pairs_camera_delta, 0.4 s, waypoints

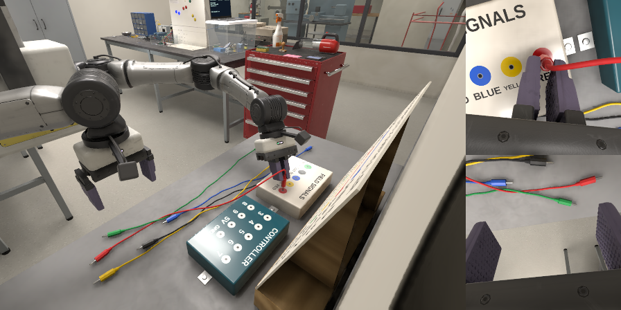R -207 58 451, 0 83 55, -67 41 -62, 94. L 128 53 632, 21 97 11, -92 24 -32, 10. Camera 481, 0 -83 -55

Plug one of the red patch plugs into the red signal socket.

R: position x=+0 y=+0 z=+0 | L: position x=+0 y=+9 z=+5 rotation rx=-0.1 ry=-0.4 rz=+0.6 grip=-10
